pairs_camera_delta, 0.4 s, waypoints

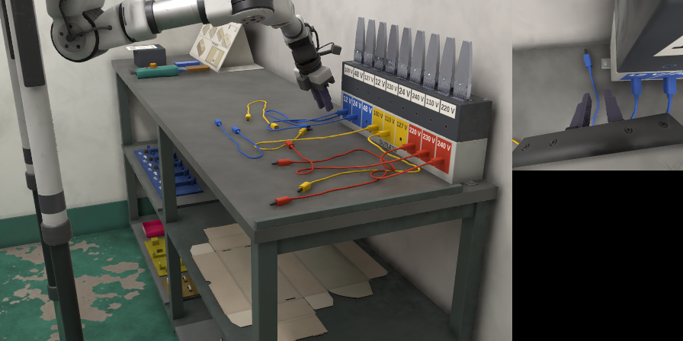R 192 -182 1689, 38 76 53, 52 30 -80, 24. Base. Camera 489, -1 -93 -36

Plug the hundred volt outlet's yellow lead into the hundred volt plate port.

position x=-1 y=+29 z=+16 rotation rx=-0.1 ry=-1.2 rz=-0.2 | base forward=+0 left=+0 turn_left=+0.0
